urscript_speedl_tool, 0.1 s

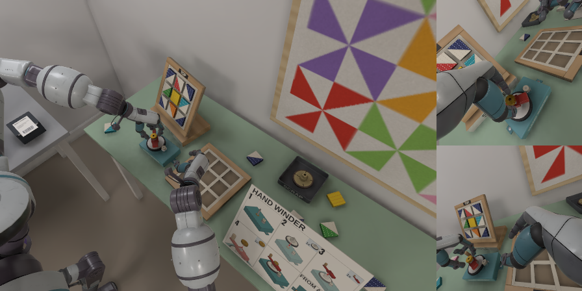R -149 918 593, -52 57 64, 78 0 62, 28, tips 21 24 153, 22 91 155, 9 54 92. L -316 992 771, 0 100 -1, -95 -1 -31, 20, tips 21 -30 153, 23 -86 155, 9 -54 93. Base. Camera 1099, -2 81 58, 100 2 0

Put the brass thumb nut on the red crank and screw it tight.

speedl(in_tool([0.000, 0.000, 0.000, 0.00, 0.00, 0.00]), a=5) # right
rq_move(195) # right
set_thumb([0.000, 0.000, 0.000]) # right
set_index([0.000, 0.000, 0.000]) # right
set_middle([0.000, 0.000, 0.000]) # right
speedl(in_tool([0.000, 0.000, 0.000, -0.01, 0.00, -1.46]), a=5) # left
rq_move(212) # left
set_thumb([0.000, 0.000, 0.000]) # left
set_index([0.000, 0.000, 0.000]) # left
set_middle([0.000, 0.000, 0.000]) # left
set_base([0.000, 0.000, 0.00])
